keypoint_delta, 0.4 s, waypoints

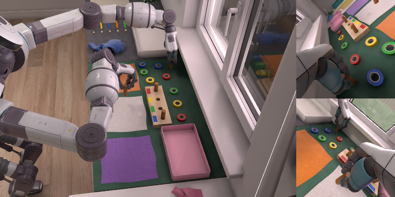R -70 1165 1315, 2 100 0, 89 -2 46, 11, tips 22 40 153, 30 71 154, 6 72 154. L 187 1220 1615, 14 99 3, -16 0 99, 11, tips 22 -40 153, 30 -71 154, 6 -73 155. Base. Camera 1287, 3 69 72, 100 -4 0

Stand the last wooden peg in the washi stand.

R574501474514501506494501495t499513496i499493497m501494497 L500500500502500489498500511t501488497i500507497m501505498
